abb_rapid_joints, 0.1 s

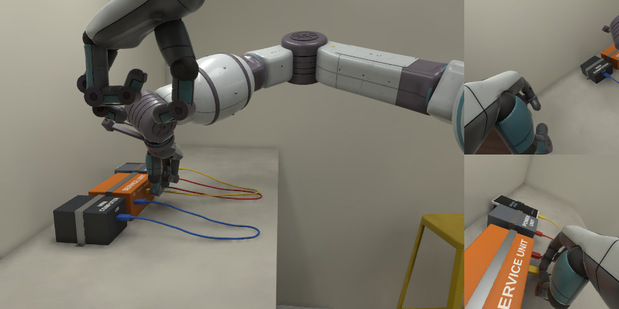R joints -34 130 56 94 76 -104 151, 768 -469 36, 11 -11 -99, -35 -93 6, 0, tips 23 47 134, 29 65 136, 9 55 79. L joints 152 36 -94 109 82 -76 63, 724 6 275, 0 0 -100, -97 22 0, 16, tips 24 -32 133, 25 -84 135, 9 -54 93. Torso joints 319. Base. Camera 642 443 337, -5 -97 -22, -100 5 0
T_ROB_R: MoveAbsJ [-34.0,129.9,56.3,93.5,76.3,-104.3,151.2], vmax, fine, tool0;
T_ROB_R: g_MoveTo 0.0;
T_ROB_R: Set_thumb [23.1,46.9,133.5];
T_ROB_R: Set_index [28.6,65.5,135.6];
T_ROB_R: Set_middle [8.9,55.3,78.6];
T_ROB_L: MoveAbsJ [151.7,35.9,-94.2,108.8,82.2,-75.9,63.1], vmax, fine, tool0;
T_ROB_L: g_MoveTo 16.4;
T_ROB_L: Set_thumb [24.3,-32.3,133.2];
T_ROB_L: Set_index [25.5,-84.3,135.4];
T_ROB_L: Set_middle [8.9,-54.0,92.6];
Set_torso [318.6];
Set_base [0.0,0.0,0.0];

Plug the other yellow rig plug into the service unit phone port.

T_ROB_R: MoveAbsJ [-34.0,130.3,56.0,93.4,76.0,-104.6,151.4], vmax, fine, tool0;
T_ROB_R: Set_thumb [24.6,48.4,131.5];
T_ROB_R: Set_index [28.7,64.5,132.6];
T_ROB_R: Set_middle [8.9,54.8,82.1];
T_ROB_L: g_MoveTo 16.6;
T_ROB_L: Set_thumb [24.5,-31.6,133.0];
T_ROB_L: Set_index [25.0,-84.1,135.6];
T_ROB_L: Set_middle [8.9,-54.0,92.7];
Set_base [-0.3,0.0,0.0];
